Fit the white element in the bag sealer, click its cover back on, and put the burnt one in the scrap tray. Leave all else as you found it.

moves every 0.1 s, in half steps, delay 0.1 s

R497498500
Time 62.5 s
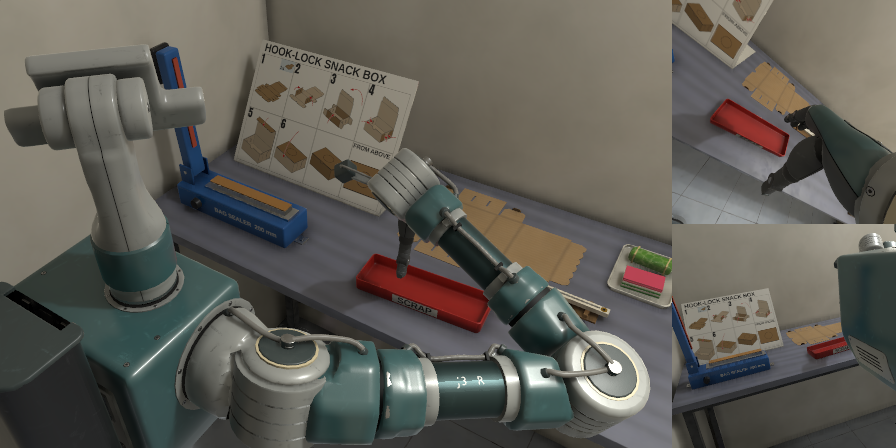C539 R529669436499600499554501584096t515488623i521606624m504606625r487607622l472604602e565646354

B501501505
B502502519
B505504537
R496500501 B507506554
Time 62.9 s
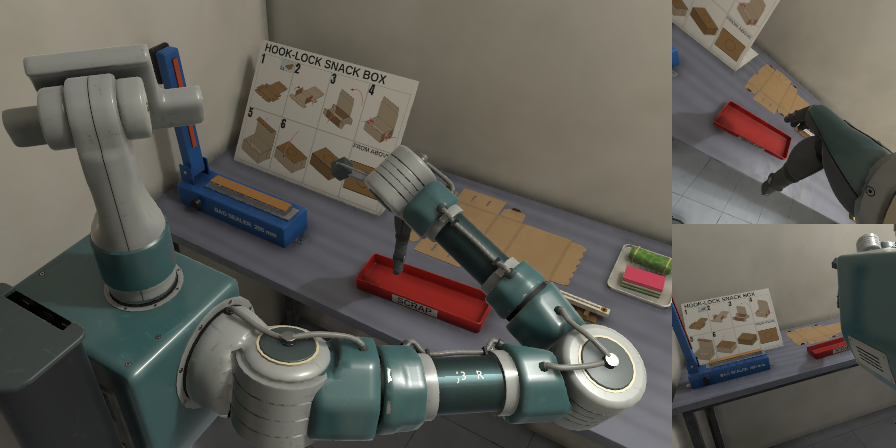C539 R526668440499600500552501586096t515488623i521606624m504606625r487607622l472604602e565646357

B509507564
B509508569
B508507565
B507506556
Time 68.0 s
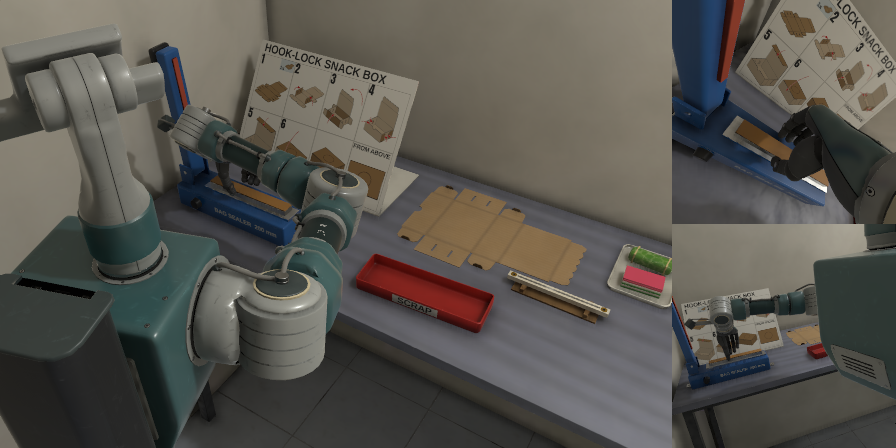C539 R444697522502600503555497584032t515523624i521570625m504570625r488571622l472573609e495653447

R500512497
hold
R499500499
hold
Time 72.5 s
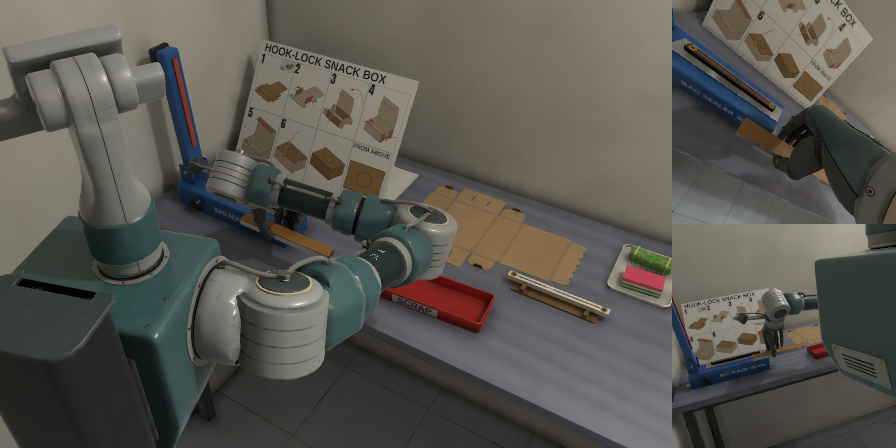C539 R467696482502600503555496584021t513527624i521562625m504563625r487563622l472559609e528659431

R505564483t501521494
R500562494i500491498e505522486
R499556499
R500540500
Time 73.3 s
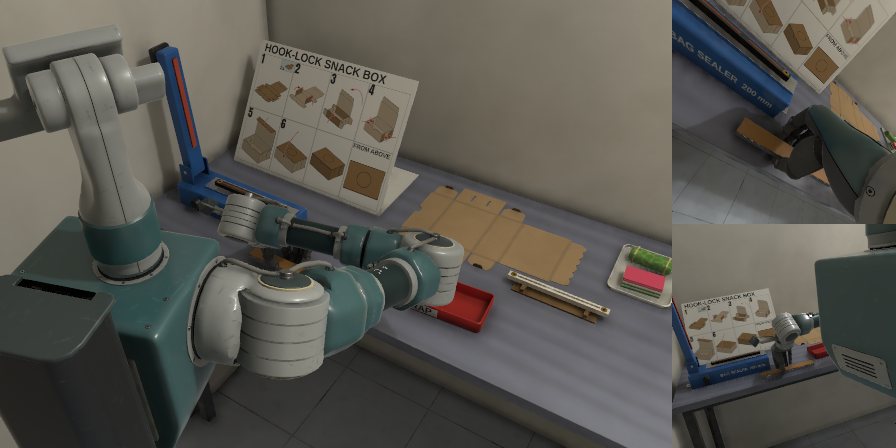C539 R469714479502600503555497584021t514527624i522563626m505563625r487563622l472559609e531668425

Rt500510498i500495499m500497499r500498499
Rt501500500i500499500m500499500r500499500
R497502497t500499500i500501500m500501500r500501500l500501500
Rt500499500i500502500m500502500r500502500l500502500
Rt500498500i500502500m500502500r500503500l500503500
Rt500497500i500502500m500503500r500503500l500504500
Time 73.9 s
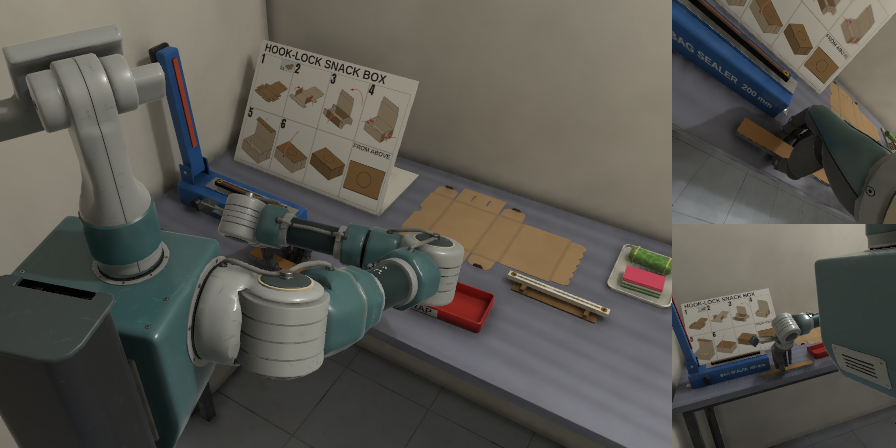C539 R469714479502600503555497584024t514526624i522565626m504565625r487565623l472560609e531668425

Rt500492500i500509499m500507500r500508499l500509500
Rt500491500i499507499l500510500
Rt501491500r500504499l500510500
hold
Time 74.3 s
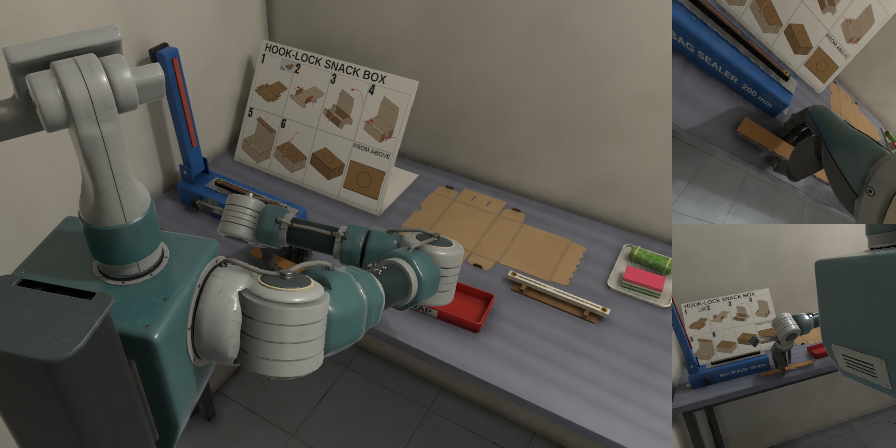C539 R469714479502600503555497584035t514522624i522572626m504571626r487572622l472569609e531668425

R497490497
R497470497t500497501
R497446500t500502501
R499428499t500505501e503466514
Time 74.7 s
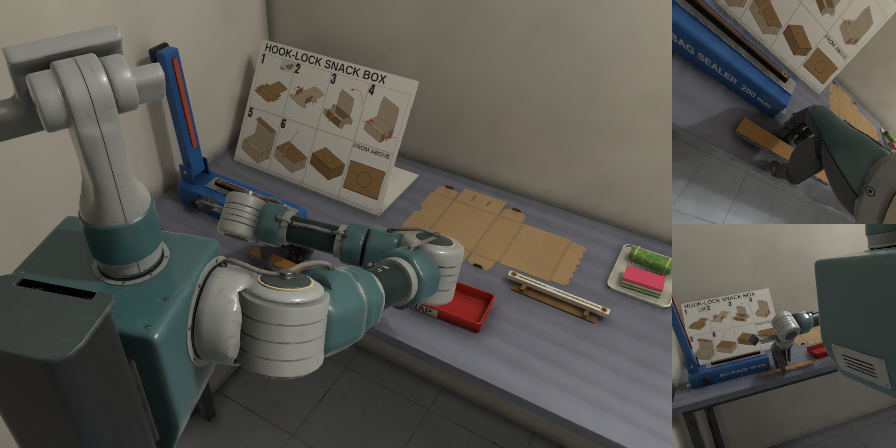C539 R469712479502600502555497584042t515516624i521573625m504573626r487573621l472574609e531667425

R497422497t500505500e503462517
R499428499e503458517
R499450499e502464513
R497474500e503478506
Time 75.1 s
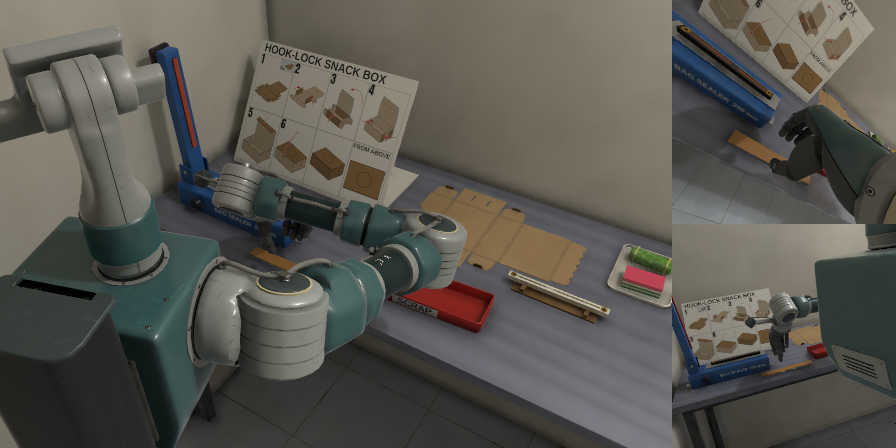C539 R469697479502600503555497584037t515521625i521573625m504573626r487573621l472575609e532660429

hold
hold
hold
hold
hold
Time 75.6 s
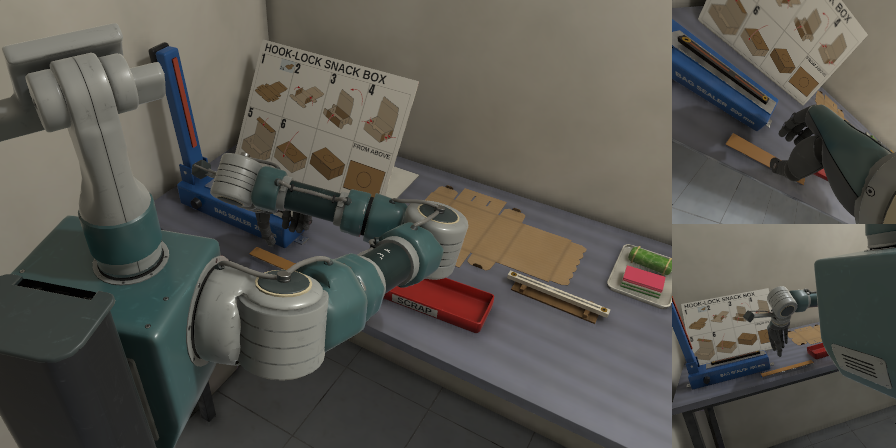C539 R469694479502600503555497584037t515521625i521573625m504573626r487573621l472575609e532657430

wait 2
Rt500499500i500501500m500499499
Rt499492501i499509502m500490495r501495498l501499500
Rt500481501i497521501m501475477r501481487l503485496
Rt500472499i495528498m501475462r502470468l506468480
Rt500475497i495523496m502485462r502474454l506468462
Ri497512497m501495477r501488461l501481460
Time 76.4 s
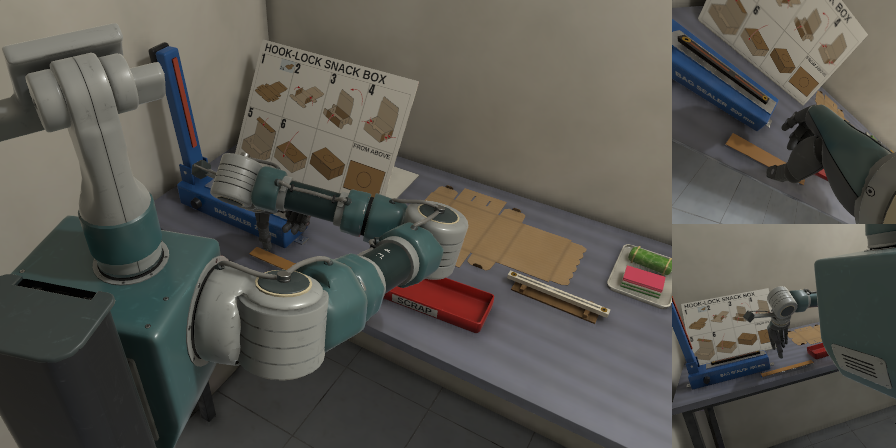C539 R469694479502600503555497584053t515503626i518593627m505548602r488552606l477557603e532657430

R497500500m500498490r501498478l502495474
Ri500501500m500499494l500502489
Rm500500495l501500497
Rr500500499l501500498
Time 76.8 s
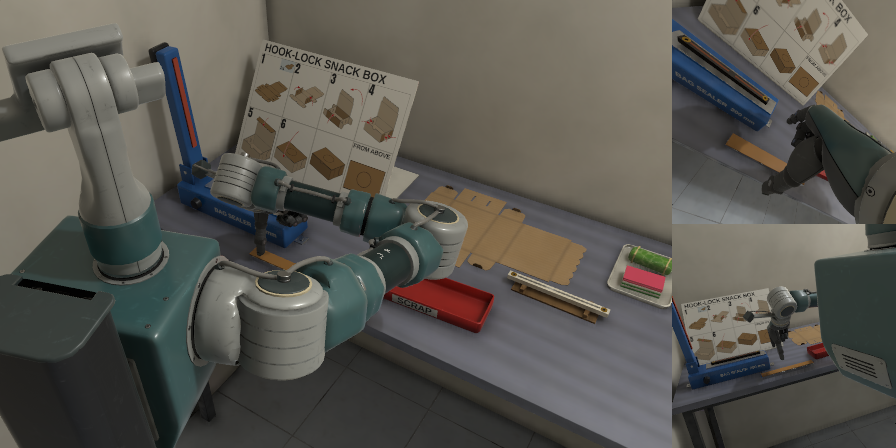C539 R468694479502600503555497584071t515488623i515606624m506543577r490540567l478538563e532657430

Rl501500498
hold
hold
Rl500500499
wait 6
R486496523t500511502i500496502e490476516
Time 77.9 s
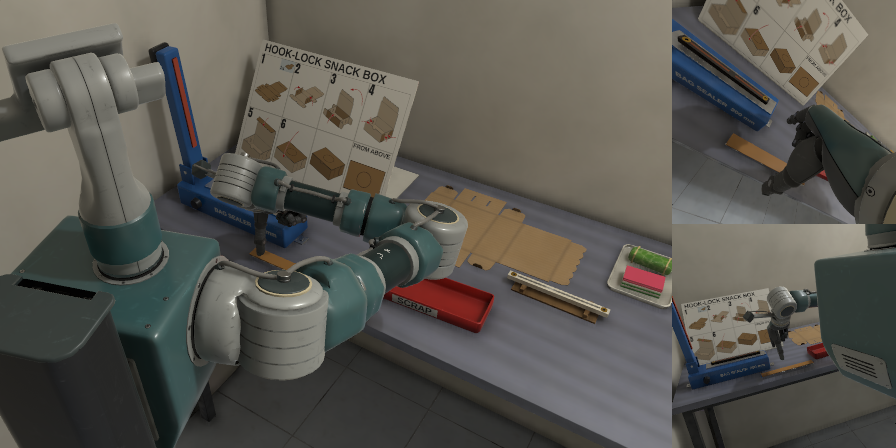C539 R468694479502600503555497584072t515488623i515606624m506544574r490540566l479539560e532657430

R474492547t500515502i500490502e476464530
R463488573499500501500t501516497i500489501e460468539
R458488584t500512492i500487497
R455486590499500501500t501512485i500489492
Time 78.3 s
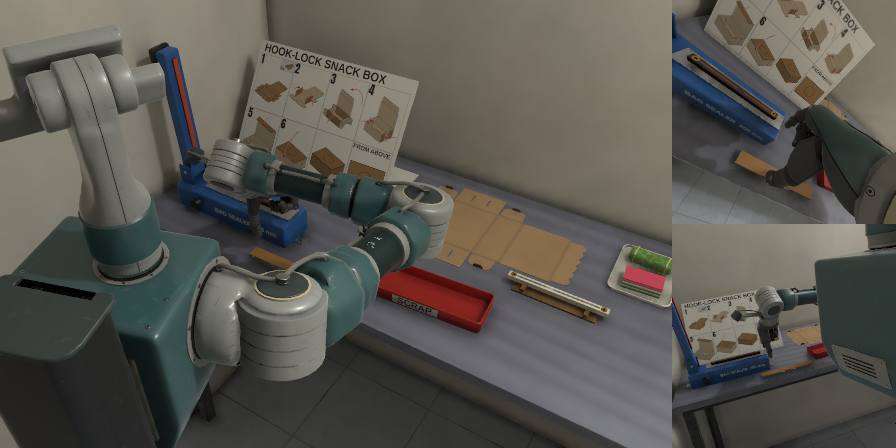C539 R463693490501600502555498584049t515505623i515594625m506544574r490540566l479539560e527652435

R455486590t500509486i500488484
R458486584499500501500t501511490i501489485
R463488576t501512496i501490491
R468496561t501509498i501490497
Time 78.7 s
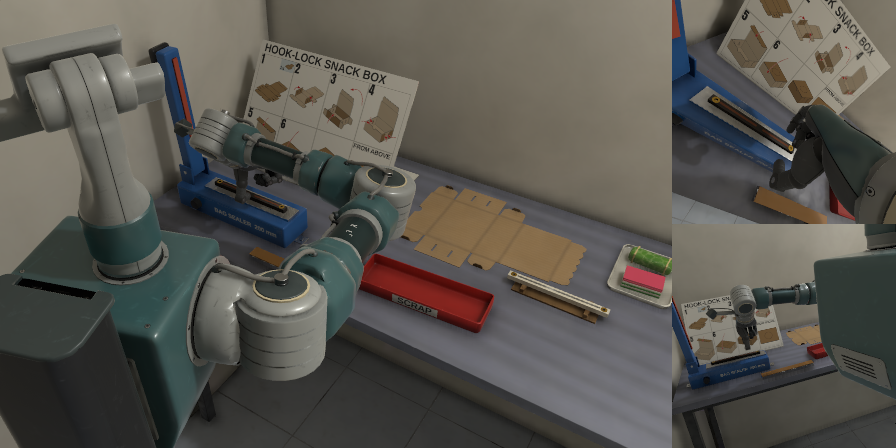C539 R455690508501600500555500583027t516518607i516577609m506544574r490540566l479539560e513649443

R474508550t500503499i500500499r500500499
R484522531t500496500i500499500r500501500e473502508
R492532514500500500500t500499500i500497500
R497522503
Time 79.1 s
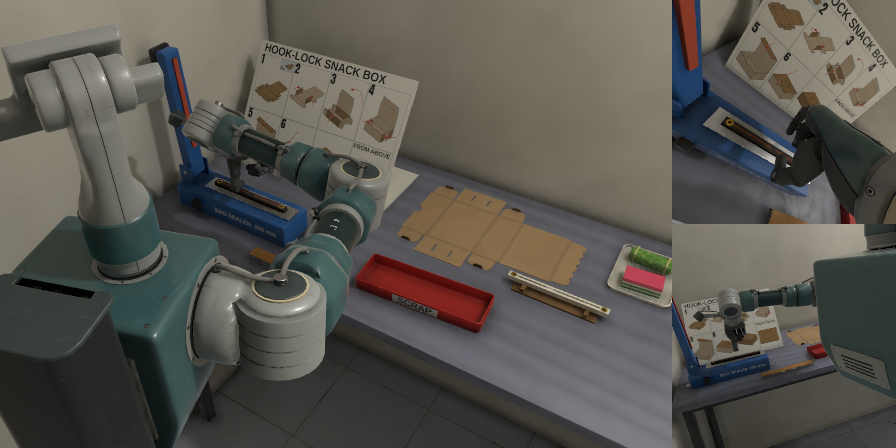C539 R450693518501600500555500584021t516522606i517573607m506544574r490540566l479539560e504648446

Ri500499500
R499500499t501504499i501496499m500500499r500500499l500500499
Rt500502500i500499500m501500500r500499500l500501500
R499502499t500502499i500497499r500500499
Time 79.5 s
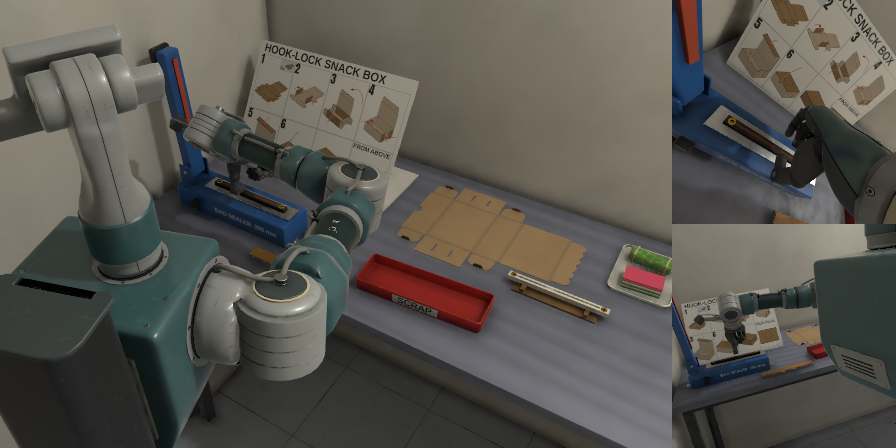C539 R450695518500600500555500583016t517525606i517568607m506544574r490541566l479539559e503649446

R499512499t500500501i500501501m500500501r500500501l500500501
R499524499
R499528499
R499526499
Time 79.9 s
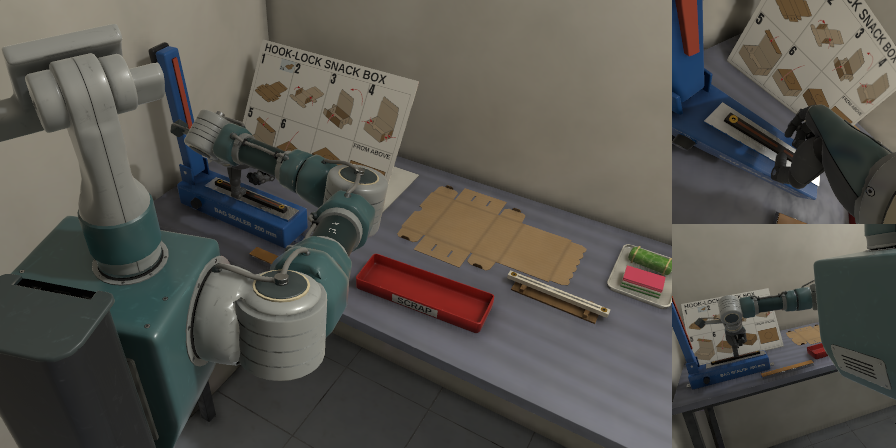C539 R450698518500600500555500583015t517526607i517568608m506544574r490540566l478539560e503651446

R499522499
R499518499
R499510499
hold
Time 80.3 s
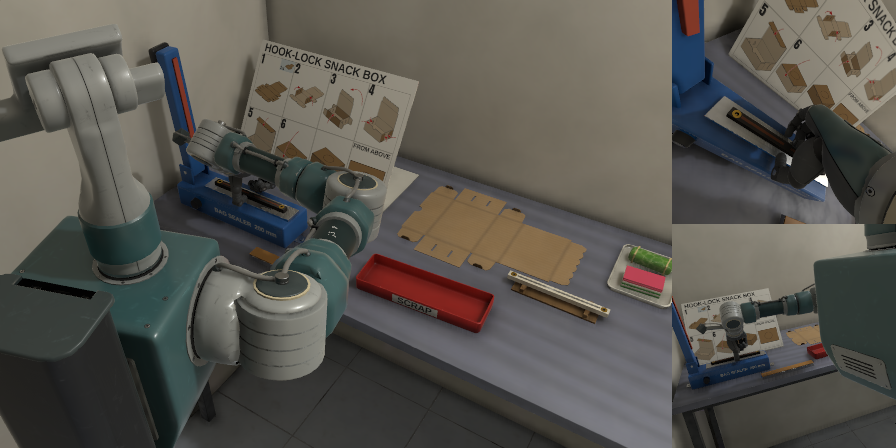C539 R450703518500600500555500584016t517526607i517569608m506544575r490540567l478539560e503653446

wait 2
Rt500505500i500495500
hold
Ri500495500
Ri501494500
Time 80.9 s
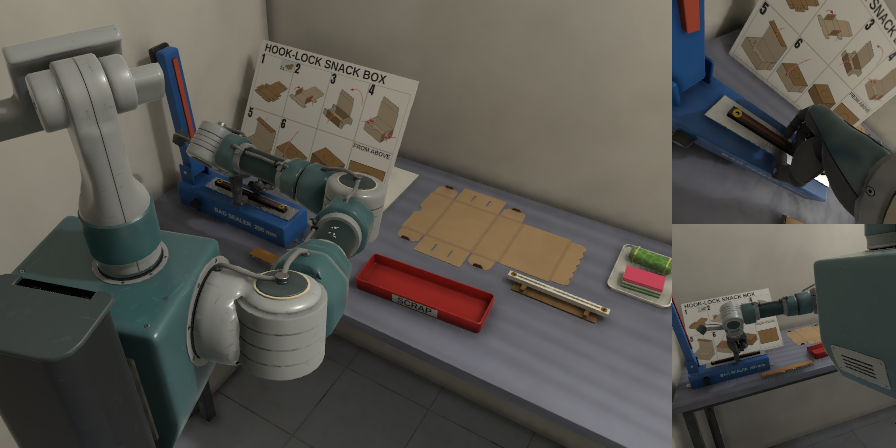C539 R450703518500600500555500584010t517529607i517565608m506544575r490540567l478539560e503654445

hold
Rt501502499i501494499
Rt501503499i501494499
Rt500503500i500499500
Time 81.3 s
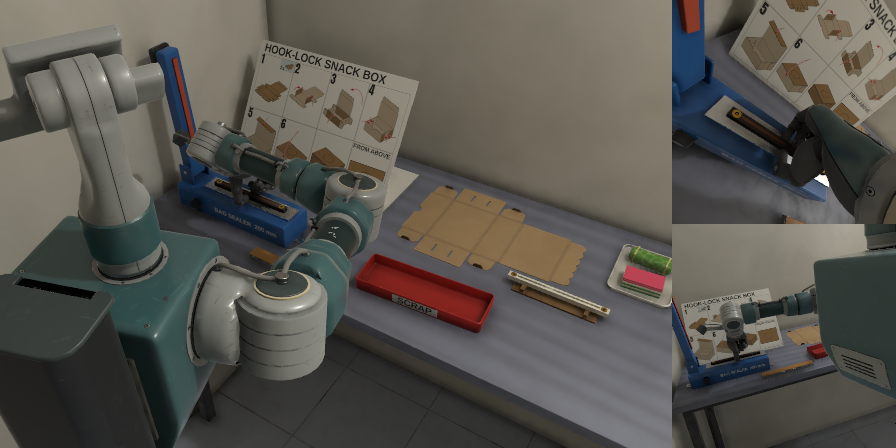C539 R450703518500600500555500584005t517531607i518559608m506543574r490540567l478539560e503654445

Rt500500499i500498499r500500499
Rt500503498i500495497m500500498r500500498l501500498
Rt501507496i502491495m500500497r500500497l501500497
Rt501508496i502491495m500500497r500500497
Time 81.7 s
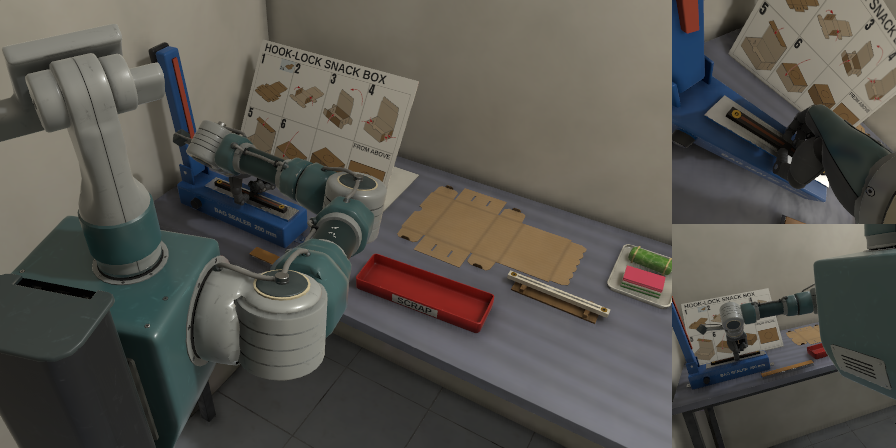C539 R450703518500600500555500583003t518533606i518558608m506544573r490540565l479539559e503654445

R497496497t501509496i502490495m500500497r500500497l501500497
R497490497m500500497r500500497
R497484497m500500497r500500497l500500498
R497480497m500500497r500500497l500500498
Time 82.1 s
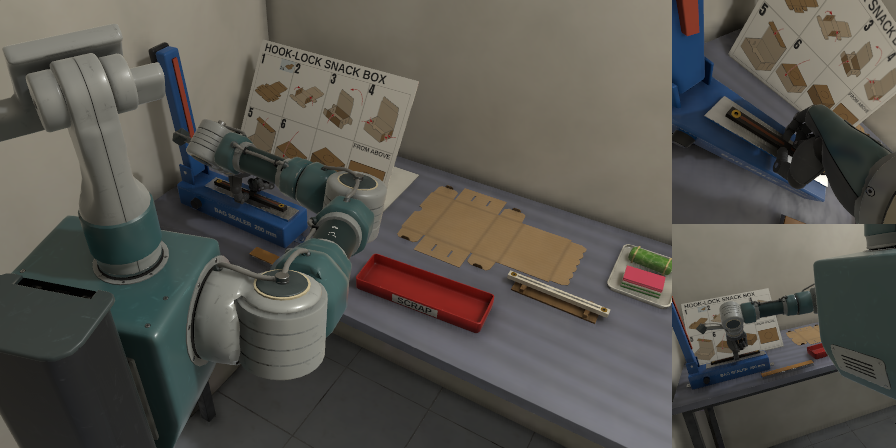C539 R450702518500600500555500583002t518534606i519558609m506544569r490540561l479539556e503653446

R497476497
R499470499i502489494m500500497r500501497l500501498
R501474499
R501486499m500500497l500501498
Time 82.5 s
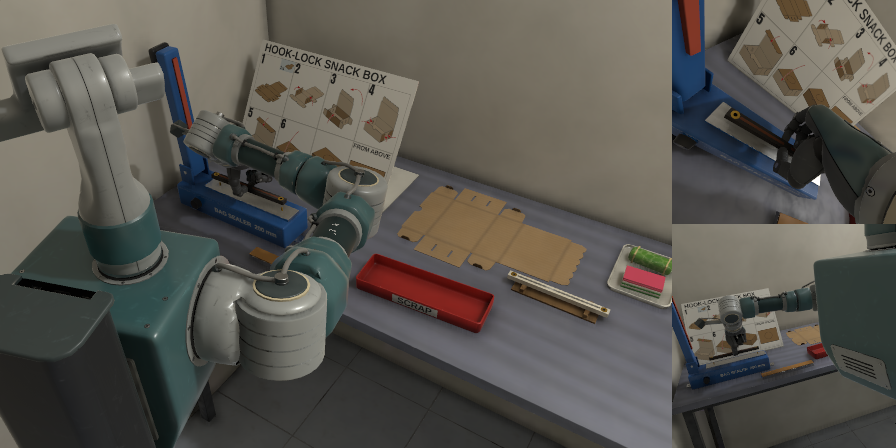C539 R450697518500600500555500584002t518534606i520558609m506544566r491541558l479540553e503651446

R499496499m500501498r499501498
hold
hold
R510488496m500501499r500502499l500501499
R522480491500502500500e525486494
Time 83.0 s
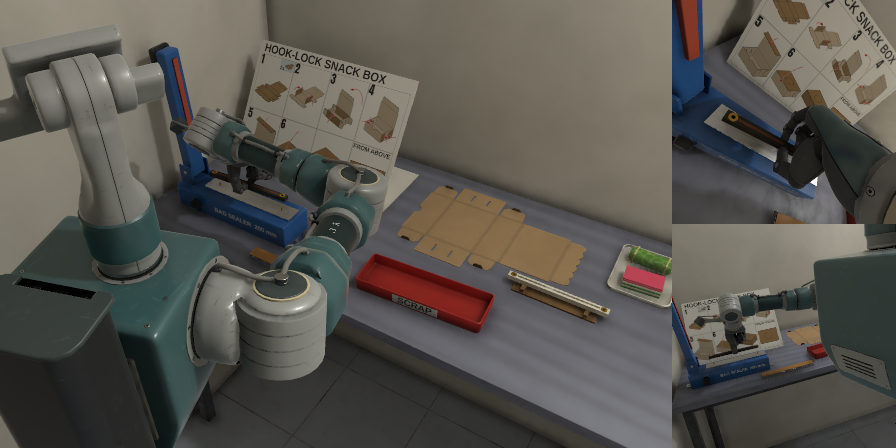C539 R450696518500600500555500584003t518534606i521558609m506545564r490542556l479540552e503651446

R546484487501504501500e541490489
R565494482e555500481
R587500476500504500500e576502468
R600498471500504500500
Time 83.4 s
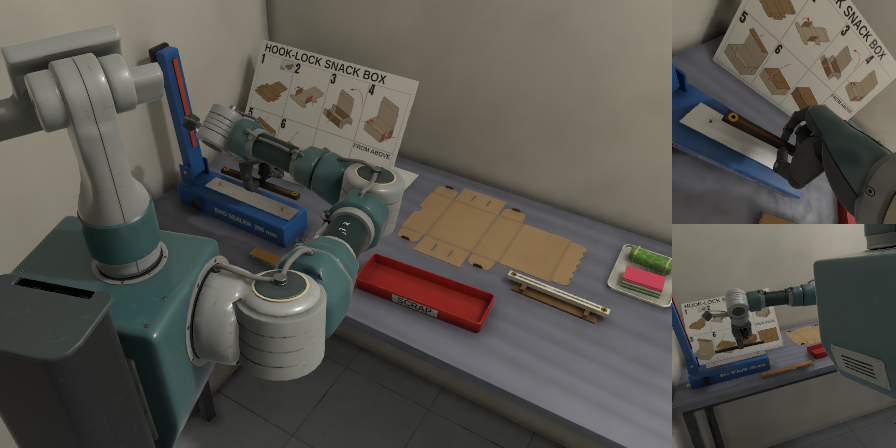C539 R459694516500600500557500582003t518534606i521558609m506545563r490543556l478541551e511649444

R607498470500506500500
R608498469
R607500470499506499500e574498446
R604502470499506499500e570492445
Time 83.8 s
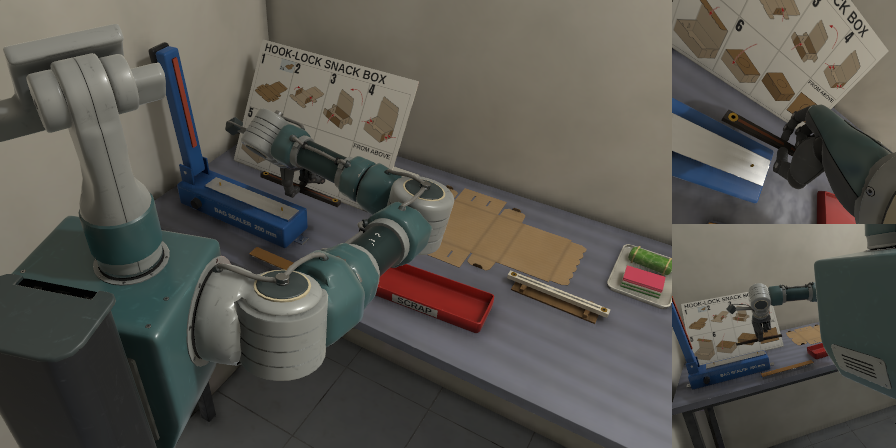C539 R481694510500600501559500581003t518534606i521558609m506545563r490543556l478541551e529650434

R594514474
R580528477500504500500
R554546485
R528558491
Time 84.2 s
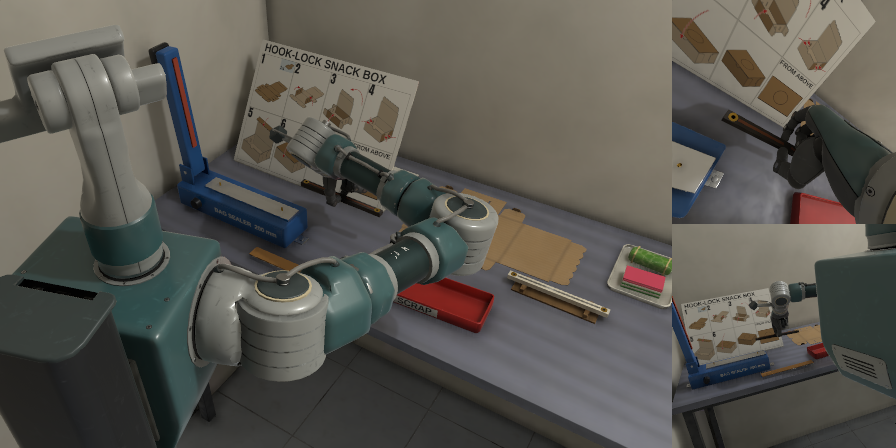C539 R501697505500600500562500579003t518534606i521558609m506545563r490543556l478541551e542650423

R510566496
R501562499t502508496i500489493
R499558499e493522499
R499550499e494514500
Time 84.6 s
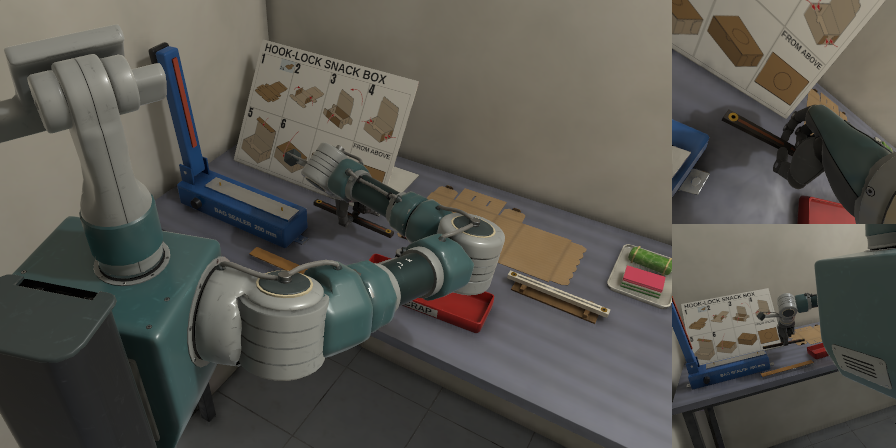C539 R505709504500600500562500578003t518534606i520558609m506545563r490543556l478541551e543656419

R499538499
R496526499
R496512499
hold
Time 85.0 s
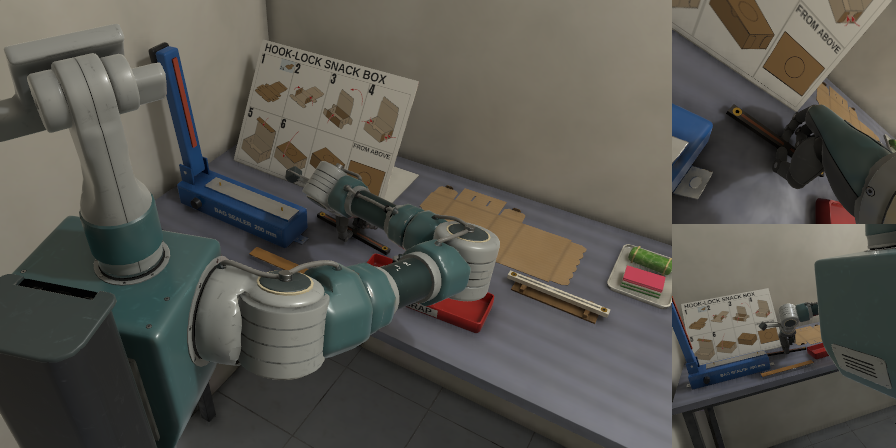C539 R505718504500600500562500578003t519533606i520558609m506545563r490543556l478541551e542659419

hold
Rt500504498i500494497
Rt499500500i500499500
Rt500499500i500501500
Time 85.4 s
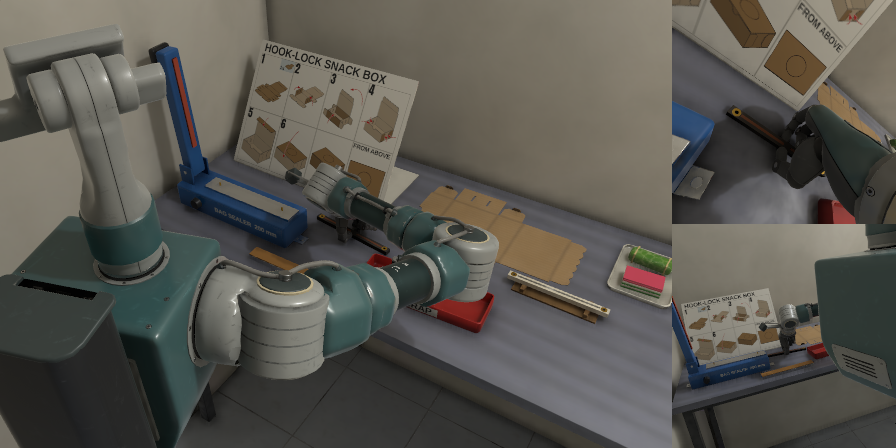C539 R505719504500600500562500578003t519533606i519558608m506545563r490543556l478541551e542659419

Rt500498500i500502500
Rt500497500i500502500
Rt500497500i500503500
Rt499495500i499507499m500499504r500498504l500499503
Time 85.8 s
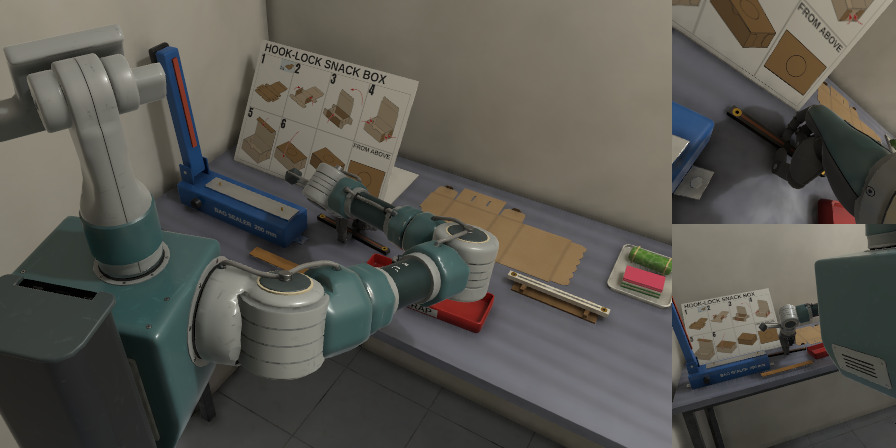C539 R505719504500600500562500578007t519531607i519560609m506545563r490543556l478541551e542659419

Rt499497500i499506499m500498507
Rt499499500m500498507r500498507l501498506
Ri499501500m500500506r500500504l500499503
R500484497m500500505r500500504l500500503
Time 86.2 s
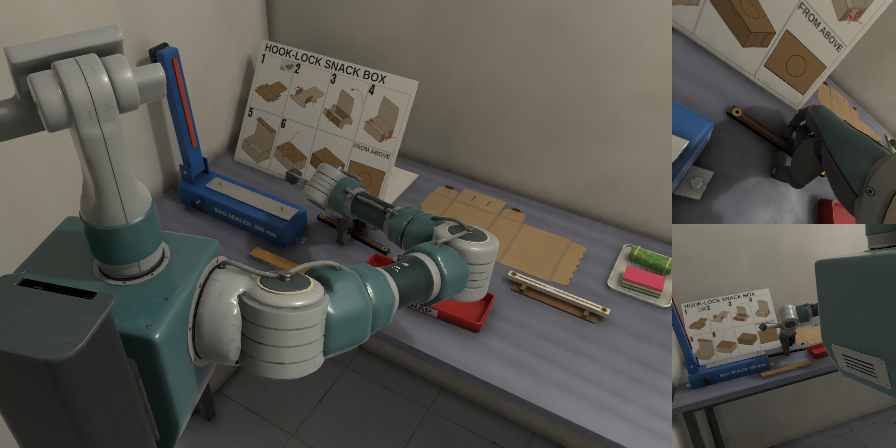C539 R505719504500600500562500578013t518527607i518566608m506543569r490541560l478540554e542659419

R503458497l500500502
R515446490r500500502
R535454478r500500502l501500502
R562472465
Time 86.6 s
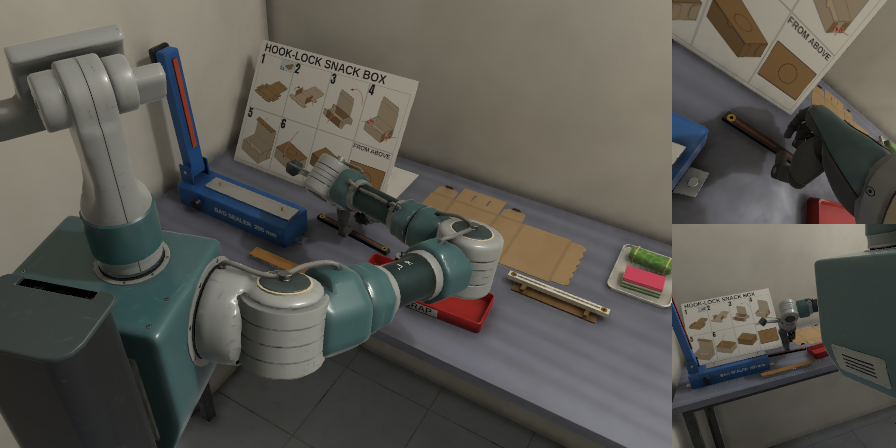C539 R506712503500600500562500578012t518528607i517566608m506543574r490541564l478539558e544656418

R580482458500498500500r500499501l501500501e550478437
R590490450e552480423
R594492446500496500500e550478417
R595492445
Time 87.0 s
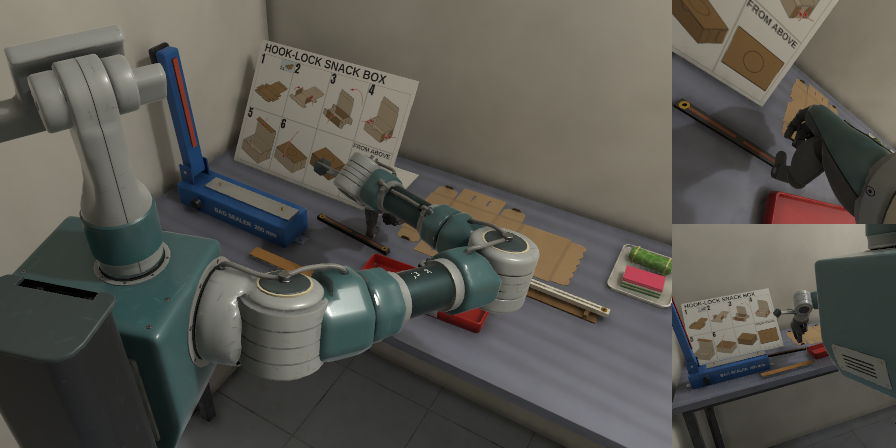C539 R522708495500600500562500579012t518528607i517566608m506543574r490540566l479539559e553652406

R598490447
R598490447501498499500
R597492446
R597492446499498499500
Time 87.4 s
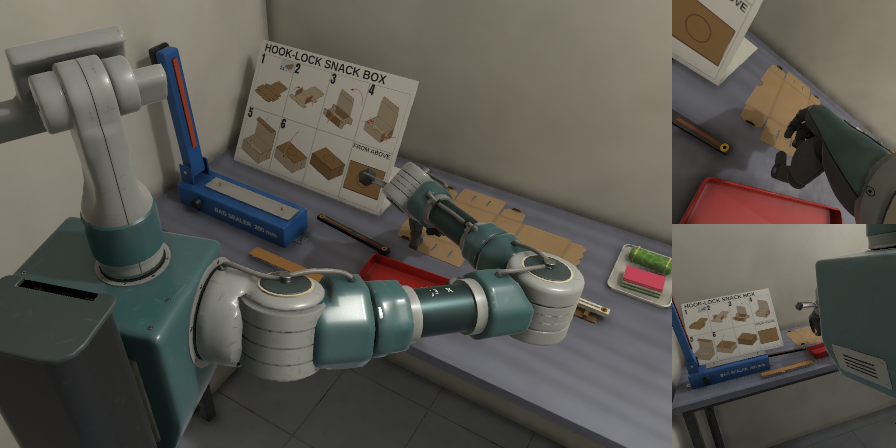C539 R543706484500600500560500580012t518528607i517566608m506543574r490540566l479539559e561648388

R597490446499498499500
R598490447500498500500e512470428
R598490445500498500500
R598490445500498500500
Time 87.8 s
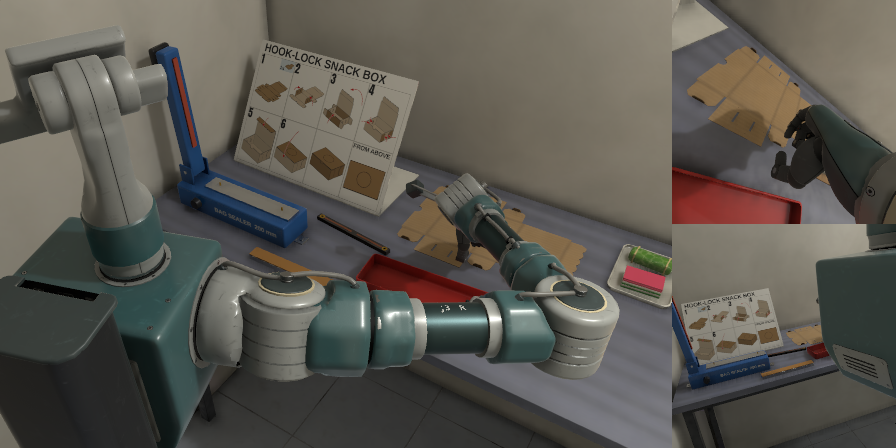C539 R563705474500600500559500581012t518528607i517566608m506543574r490540566l479539559e565643372

R597492446500498500500
R595490448500498500500
R590490450500498500500
R580496455500498500500
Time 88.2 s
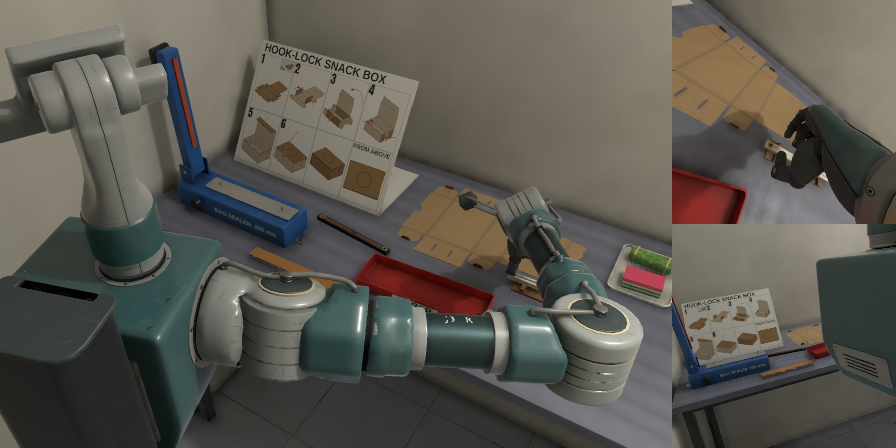C539 R584703463500600500558500582012t518528607i517566608m506543574r490540566l479539559e565639360

R566504464501498499500
R546514472
R525528485
R510530493
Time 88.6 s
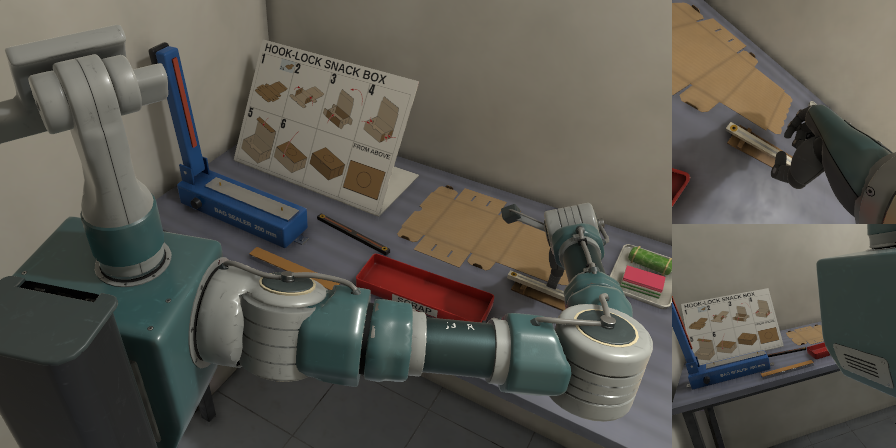C539 R598704455500600501557500582012t518528607i517566608m506543574r490540566l479539559e565638355

R500518497
hold
R496498499
hold
